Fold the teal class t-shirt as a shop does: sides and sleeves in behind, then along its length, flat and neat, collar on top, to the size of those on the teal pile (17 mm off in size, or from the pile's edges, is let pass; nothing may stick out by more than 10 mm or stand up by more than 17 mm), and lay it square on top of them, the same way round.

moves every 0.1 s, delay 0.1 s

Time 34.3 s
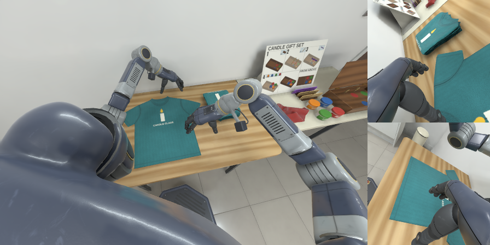C556 R519615317502600498400502503096t515488623i521606624m504606625r487607622l472604602e593591270 L481626390500600500402500478096t515512623i521394624m504394625r487393622l472396602e428600320 E530556

R471516482501487501500
R479512486501491501500
R487507491500495501500
hold
R500500498
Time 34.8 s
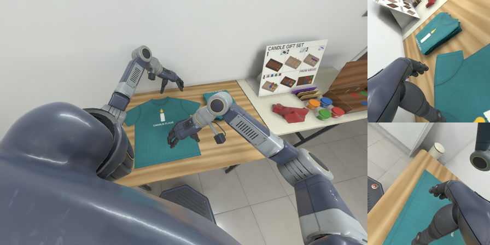C556 R501626308500600500402500478096t515488623i521606624m504606625r487607622l472604602e585594273 L482626390500600500402500478096t515512623i521394624m504394625r487393622l472396602e429600320 E530556

hold
hold
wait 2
R500499498
R500499497
hold
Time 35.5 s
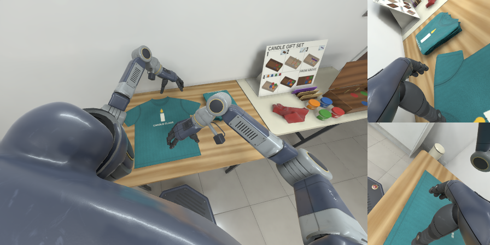C556 R500626308500600499402500478096t515488623i521606624m504606625r487607622l472604602e585594273 L482626390500600500402500478096t515512623i521394624m504394625r487393622l472396602e429600320 E530556

hold
R501502499t500501501i500499501m500498500r500498500l500499501 L500502499t500499500i500501500m500502500r500502500l500501501
R501504498t500510501i500490501m500490500r500490500l500493504 L500504500t500490501i500510501m500510500r500510500l500507504
R501506498t500512501i500487501m500488500r500488500l500492504 L501506501t500488501i500513501m500512500r500512500l500508504
R501508498t500515501i500487500m500488500r500488500l501492504 L501507502t500485501i500513501m500512500r500512500l501508504
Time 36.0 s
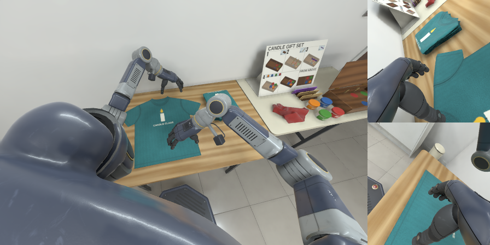C556 R500627307500600499402500478090t515494624i521598625m504600625r488600622l472600605e585595273 L481627390500600500402500478090t515506624i521402625m504400625r488400622l472400605e429600320 E530556

R502509499501500500500t500513500i500488500m500488500r500488500l501492503 L500508502t500487500i500512500m500512500r500512500l501508503
R502509499t500512500i500488500m500488500r500488500l500492503 L500509502t500488500i500511500m500512500r500512500l500508503
R501510498t500512500i500488500m500488500r500488500l500491502 L501510502t500488500i500510500m500512500r500512500l500509502
R501511498t500510500i500494500m500488500r500489500l500486501 L501510503t500490500i500510500m500512500r500511500l500514501
R502511498t500509500i500496500m500498500r500495500l500491500 L501511503t500491499i500504499m500502499r500505500l500509500
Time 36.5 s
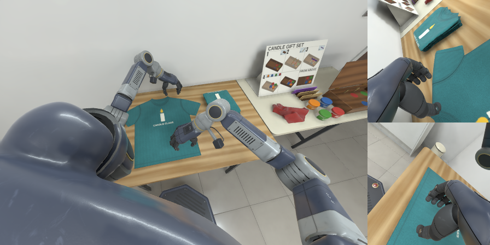C556 R501632307500600500403500478054t515512624i521580625m504582625r488582622l472588609e585598271 L482632392500600500402500478055t515488624i521419626m504418625r488417622l472412609e430601320 E530556

R502512498t500499500i500497500m500498500r500498500l500500499 L500512502500499499500t500501500i500503500m500502500r500502500l500500499
R502512498t500503500i500497500m500497500r500498500l500498500 L500512503t500498500i500504500m500502500r500502500l500502500
R501511498t501517496i500490498m500492498e502503497 L500511503500500500500t501484497i500511498m500507499
R501512498t500505500i500497500m500499500e501503497 L500511503t500497500i500502500m500501500
R502512498t500496500i500502500m500501500e500504496 L501511503t500503500i500497500m500500501
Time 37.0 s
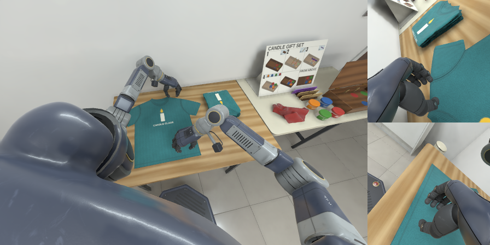C556 R502639307500600500402500478035t515523624i521573625m504574625r488575622l472578609e585600268 L482639394500600500403500477035t515478624i521429625m504425625r488424622l472422609e432602320 E530556

R502511498m500502501e500504496 L501510503t499508501i500495501m500499501
R501511498 L500510502
R501511498 L500510502
R502510498 L501509502
R502508499 L501508502
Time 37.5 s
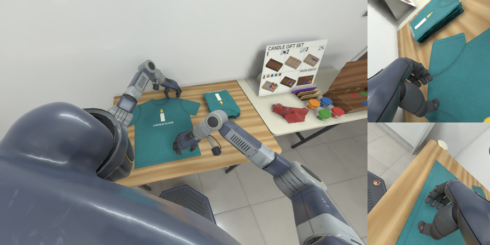C556 R502646306500600500403500478040t515519624i521575625m504575625r488575622l473577610e585603266 L482646397500600500403500478040t515480624i521426625m504426626r488425622l473423610e434603321 E530556

R501507499 L501507502
R500507498 L500506502
R500505498 L500504501
R501502499 L500502499
hold
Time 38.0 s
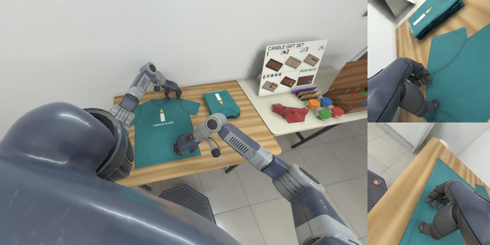C556 R503650306500600500403500478040t515519624i521575625m504575625r488575622l473577610e585605265 L482650398500600500403500478040t515480624i521426625m504426626r488425622l473423610e436603322 E530556

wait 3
L501499499
hold
L501498498
hold
hold
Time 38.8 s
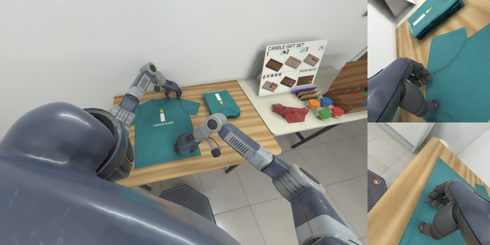C556 R503650306500600500403500478040t515519624i521575625m504575625r488575622l473577610e585605264 L482650398500600500403500478040t515480624i521426625m504426626r488425622l473423610e436603322 E530556

hold
R500501499 L501500499
R500502499 L501501499
R500503498 L500501499
R501503498 L500501498
R501503499 L500501498
